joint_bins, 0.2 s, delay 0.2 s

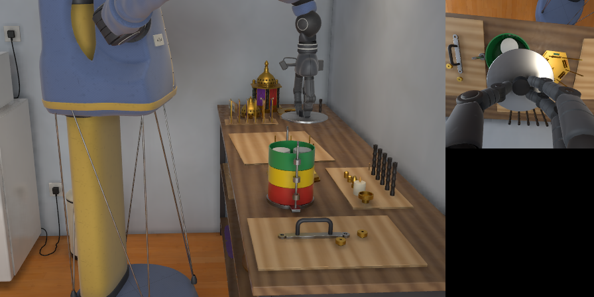R joints 122 47 -122 114 -73 16 49, 700 -301 291, 1 2 -100, -25 97 2, 26, tips 0 -25 176, 15 24 178, -15 23 177. Torso joints 744. Base. Camera 753 -2024 677, -17 94 -29, 98 18 0

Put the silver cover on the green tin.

121 129 124 128 135 120 128 19 128 128 128 128 128 128 128 128 128 128 128 128 128
